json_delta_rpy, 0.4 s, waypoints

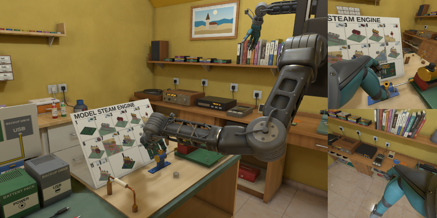R 492 -417 559, 36 33 -87, 4 -94 -34, 96, tips 15 -12 123, 21 106 124, 4 106 125, -13 107 122. L 500 422 105, -1 -57 -82, -100 2 0, 50, tips 15 -14 124, 23 -79 125, 6 -79 125, -10 -40 66. Base. Camera -122 1103 503, 64 -73 -24, -75 -66 1

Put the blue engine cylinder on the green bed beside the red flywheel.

{"left": {"position": {"x": -2.8, "y": -11.0, "z": -40.8}, "rotation": {"roll": 0.1, "pitch": 0.1, "yaw": 0.4}, "thumb": {"thumb_x": 0.1, "thumb_y": 0.1, "thumb_z": 0.0}, "index": {"index_x": 0.5, "index_y": -0.1, "index_z": 0.1}, "middle": {"middle_x": 0.0, "middle_y": -0.2, "middle_z": 0.0}, "ring": {"ring_x": 0.0, "ring_y": 0.0, "ring_z": 0.6}}, "base": {"forward": -0.1, "left": 0.0, "turn_left": 0.0}}
